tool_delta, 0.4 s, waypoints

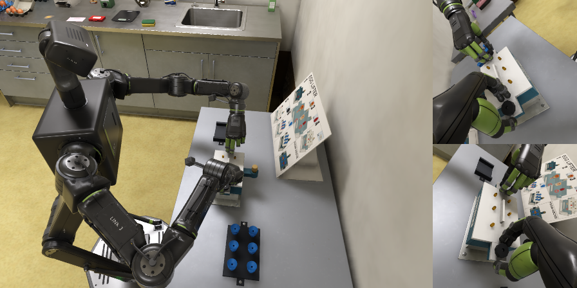R 38 819 620, -1 100 -1, 46 1 89, 35, tips 15 22 124, 23 72 126, 6 71 125, -10 41 65, -22 40 58. L 65 819 823, 0 100 0, 12 0 99, 37, tips 15 -20 124, 24 -72 126, 7 -73 125, -10 -40 66, -21 -39 59. Base. Camera 938, 1 70 71, 100 -1 0

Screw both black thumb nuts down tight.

R500500500499500423491t500505500i500495500m500495500r500500500l500500500 L500500502500500500501t500499500i500499500m500500500r500500500l500500500 B500500500
